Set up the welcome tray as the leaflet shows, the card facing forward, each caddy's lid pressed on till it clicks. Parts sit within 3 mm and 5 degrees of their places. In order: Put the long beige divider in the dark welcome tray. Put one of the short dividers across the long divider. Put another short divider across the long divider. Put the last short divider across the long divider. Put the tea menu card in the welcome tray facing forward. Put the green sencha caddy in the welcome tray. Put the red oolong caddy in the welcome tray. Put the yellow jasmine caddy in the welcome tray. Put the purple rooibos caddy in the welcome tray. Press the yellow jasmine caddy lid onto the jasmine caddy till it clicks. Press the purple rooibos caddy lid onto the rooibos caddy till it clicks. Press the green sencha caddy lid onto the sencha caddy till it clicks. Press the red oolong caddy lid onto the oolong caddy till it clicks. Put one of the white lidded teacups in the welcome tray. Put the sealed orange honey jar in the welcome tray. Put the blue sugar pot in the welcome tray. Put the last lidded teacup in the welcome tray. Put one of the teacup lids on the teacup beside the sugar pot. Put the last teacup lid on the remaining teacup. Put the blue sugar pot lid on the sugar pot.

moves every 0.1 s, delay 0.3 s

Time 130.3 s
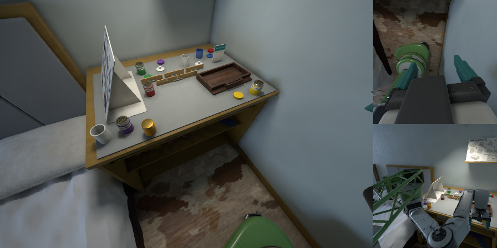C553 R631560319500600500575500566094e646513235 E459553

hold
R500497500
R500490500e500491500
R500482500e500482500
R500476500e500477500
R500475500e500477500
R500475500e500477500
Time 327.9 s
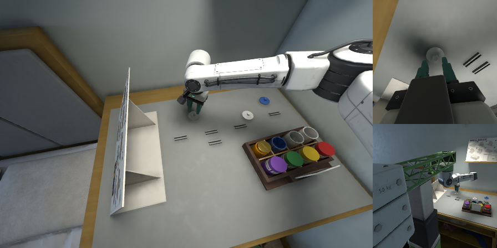C558 R508620348499600500588501452036e581538307 E488558

R500510499
hold
R500500500
hold
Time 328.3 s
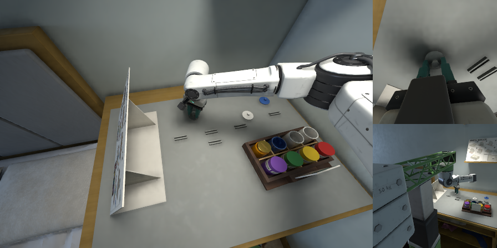C558 R507628347499600500588501452026e580544307 E488558

hold
R503487499e504488501
R509475497
R522470492
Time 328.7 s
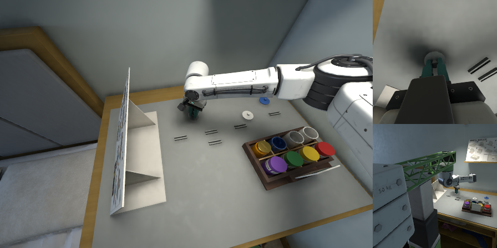C558 R507629347499600500588501452016e579544307 E488558

R535473486
R543477484e542483483
R546483482e542482480
R547487481
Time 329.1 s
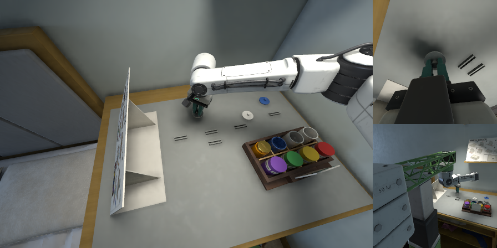C558 R514619345499600501588501452016e585539306 E488558

R548488481
R548488481
R548489481e537486469
R548489481
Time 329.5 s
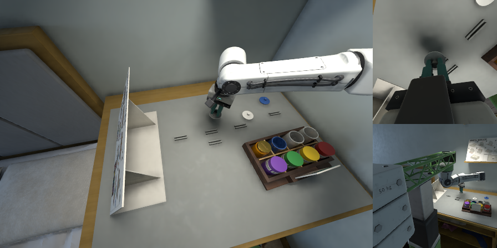C558 R534612337499600501588501452016e604531297 E488558

R548489481
R548489482
R548489482e527485461
R548488481e525483459
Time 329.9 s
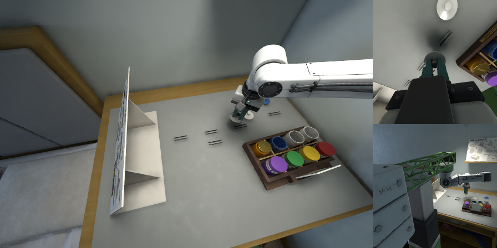C558 R555606330499600501588501452016e621526283 E488558

R547488481e521485460
R547489482e518487460
R548490482e517488457
R548490481e514488457
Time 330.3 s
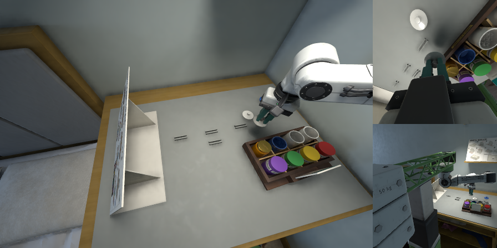C558 R576602322499600500588501452016e634520266 E488558

R547492481e511489459
R543502483
R536512487
R521518492
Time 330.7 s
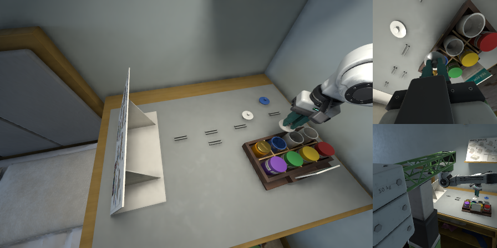C558 R596598314499600500588501453016e642515247 E488558

R507518496
R501511500
hold
hold
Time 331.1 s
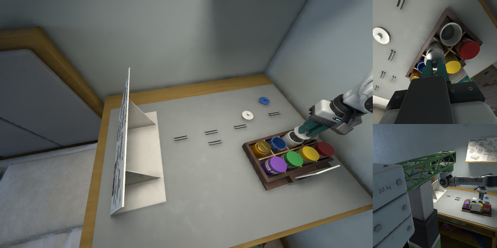C558 R609603309499600500588501453016e645517236 E488558

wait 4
R499504499
R499509498
R499510499
R500508500
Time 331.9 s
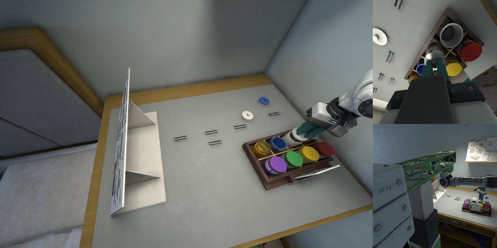C558 R609605310499600500588501452015e645519236 E488558

R500506500
R500504500
R500502500
hold
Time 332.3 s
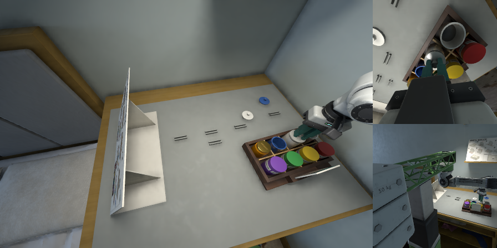C558 R609609309500600500588500452015e645522236 E488558

hold
R500501500500500500510
hold
hold
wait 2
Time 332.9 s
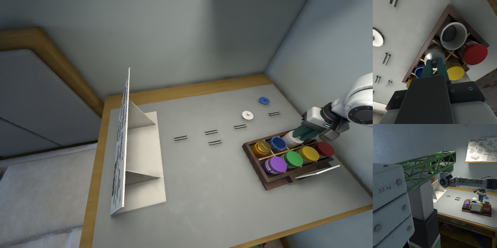C558 R609610309499600500588501452015e645523236 E488558

hold
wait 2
R499487501e499487501
R496475505500500500510
R485478518
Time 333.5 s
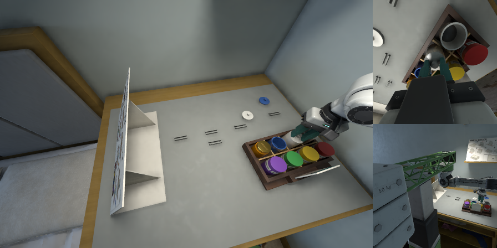C558 R609611309499600500588501452026e645523236 E488558

R475490532
R470500540
R470505541e484507548
R470508540
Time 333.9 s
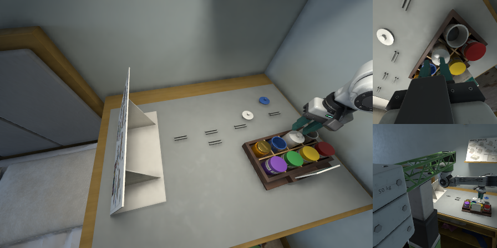C558 R605603315499600500588501452026e644517240 E488558

R470508540
R470510540
R471514538
R475521532e476516534
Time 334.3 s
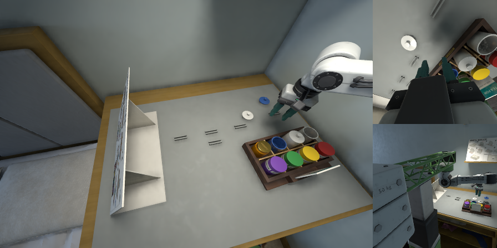C558 R591605332499600500588500452036e637521260 E488558

R482526524e479516527
R491525513
R497520504
R500510501
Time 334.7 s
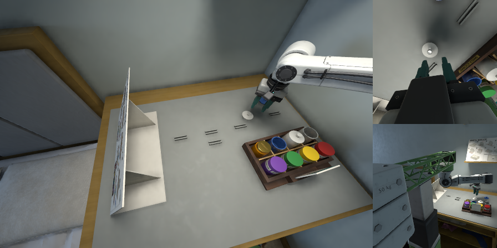C558 R579613347499600499588500452036e626528277 E488558

hold
hold
hold
R500510500
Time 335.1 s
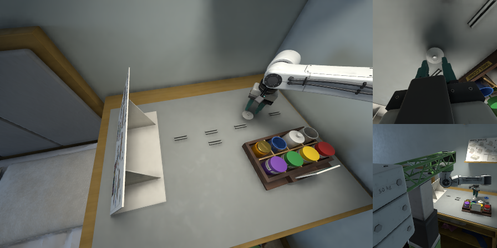C558 R578620349499600500588501452036e623533281 E488558

R499520500500500499464
R499522500
R499516500
R500509500
hold
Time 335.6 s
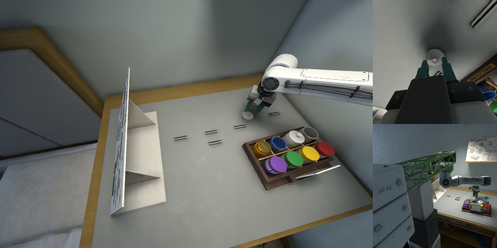C558 R578624349500600500588500452036e622536281 E488558

hold
hold
R500500500
hold
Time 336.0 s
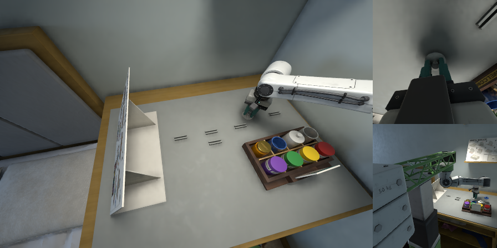C558 R578629349500600500588500452018e621539282 E488558

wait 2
R502488498e504490497
R506476495e508482494
R516468488e516478484
R526467481e522476475
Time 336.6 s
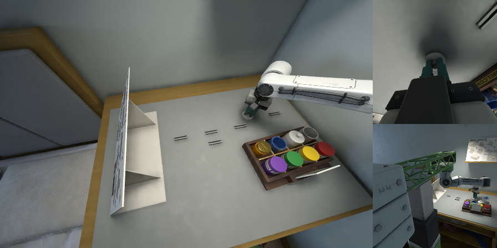C558 R578628349500600500588500452016e621539282 E488558

R533470476e524476469
R536475473e524479464
R538478472e522482462
R539481471e520485461
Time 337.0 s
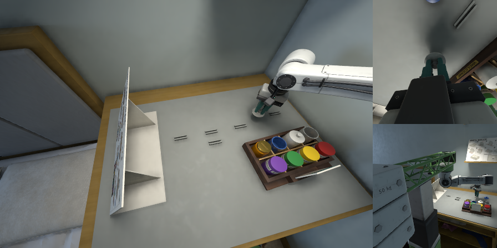C558 R586614344500600501588500453016e628530275 E488558

R539481471e517482461
R539481471
R538483470
R539484471
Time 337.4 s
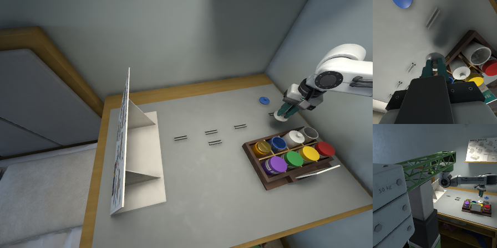C558 R603606331500600500588500452016e638523259 E488558

R536495473
R530506478e505499475
R518514487
R507516495500500500500
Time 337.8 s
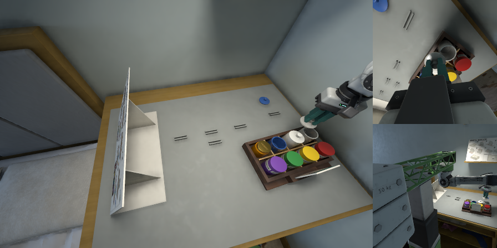C558 R620599319500600500588500452016e643516242 E488558

R501511499
hold
hold
hold
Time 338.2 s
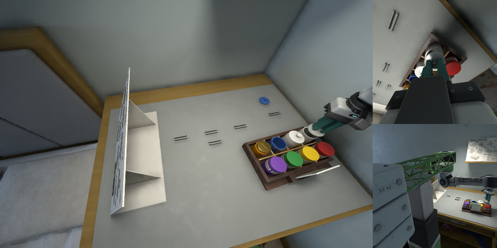C558 R626605314500600500588500452016e645518235 E488558

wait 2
R500503500
R499507500
R499509500
R500508500
R500506500
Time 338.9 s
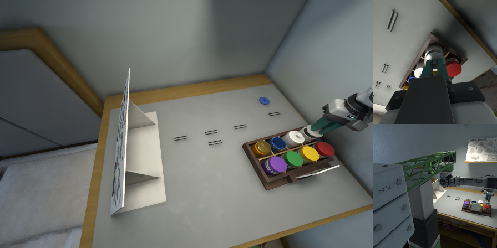C558 R626607314500600500588500452016e645519235 E488558

R500505500
hold
hold
hold
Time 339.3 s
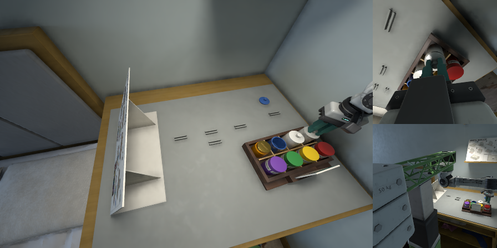C558 R626610315500600500588500452016e645522235 E488558

R500499500500500500510
hold
hold
hold
hold
